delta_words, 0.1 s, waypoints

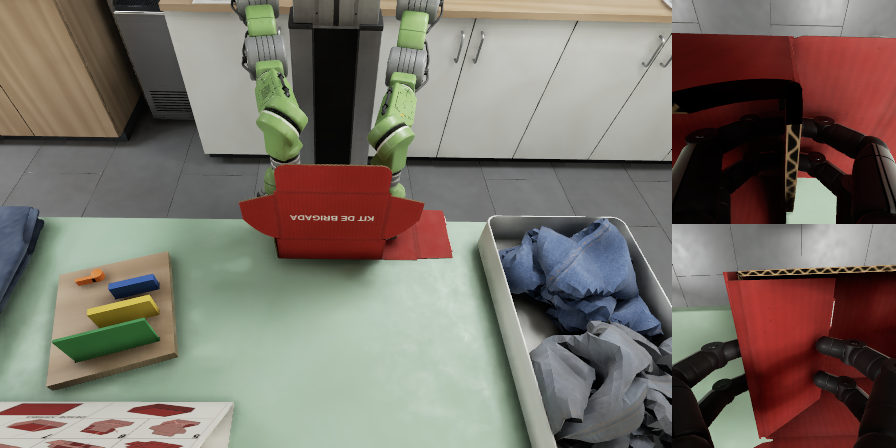R -85 737 606, 1 100 -10, 100 -1 0, 56, tips 19 -36 136, 18 36 136, -18 36 136, -18 -36 136. L 123 787 600, -1 97 -24, 100 1 0, 0, tips 19 8 128, 18 -5 128, -18 -7 130, -18 8 131. Base. Camera 1590, 2 78 62, 100 -3 0

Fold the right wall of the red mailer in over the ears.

R left 1 down 3 near 2 tipaway 0 open 1t500501499i500500500m500499499r500501499 L down 10 away 2 tipaway 0t500485490i500523484m500524480r500475480 B500500500
